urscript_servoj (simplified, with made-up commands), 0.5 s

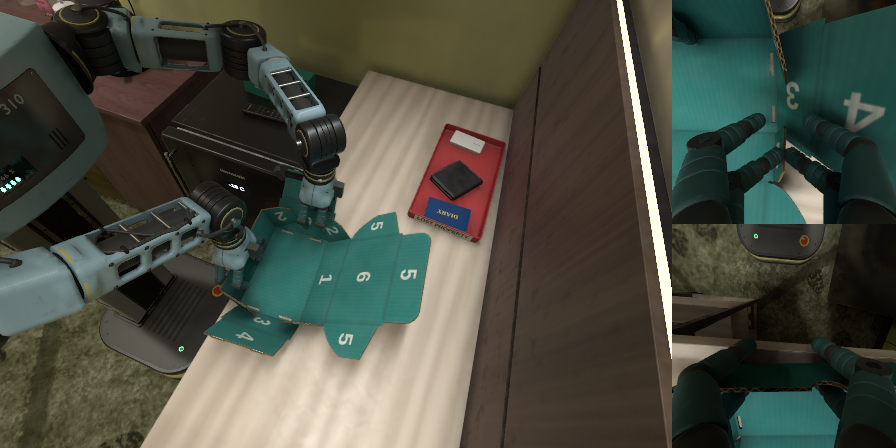R joints 100 3 -115 83 104 -67 -20, 445 42 886, 0 0 -100, -9 100 0, 52, tips 18 -34 131, 19 35 131, -19 34 131, -19 -33 131. L joints 80 39 -80 80 -96 90 135, 549 197 931, 0 -5 -100, -8 100 -5, 35, tips 19 26 131, 19 -26 131, -19 -7 127, -19 7 127. Torso joints 694. Base. Camera 711 -170 1534, -17 51 -84, 93 37 4
right: servoj([1.7458, 0.0537, -2.0107, 1.4491, 1.8146, -1.1708, -0.3513])
right: rq_move(135)
right: set_thumb([0.018, -0.034, 0.131])
right: set_index([0.019, 0.035, 0.131])
right: set_middle([-0.019, 0.034, 0.131])
right: set_ring([-0.019, -0.033, 0.131])
left: servoj([1.3954, 0.6728, -1.4019, 1.3981, -1.6769, 1.5718, 2.3633])
left: rq_move(175)
left: set_thumb([0.019, 0.026, 0.131])
left: set_index([0.019, -0.026, 0.131])
left: set_middle([-0.019, -0.007, 0.127])
left: set_ring([-0.019, 0.007, 0.127])
set_torso([0.694])
set_base([0.000, 0.000, 0.0000])

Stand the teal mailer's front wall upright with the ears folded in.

right: servoj([1.6189, -0.0391, -1.9673, 1.0821, 1.9032, -1.3101, -0.6338])
right: rq_move(144)
right: set_thumb([0.019, -0.033, 0.132])
right: set_index([0.019, 0.032, 0.131])
left: servoj([1.4151, 0.5668, -1.4019, 1.1901, -1.6888, 1.5631, 2.2851])
left: set_index([0.019, -0.025, 0.131])
left: set_middle([-0.019, 0.005, 0.120])
left: set_ring([-0.019, -0.006, 0.120])
set_base([0.000, 0.000, -0.0002])
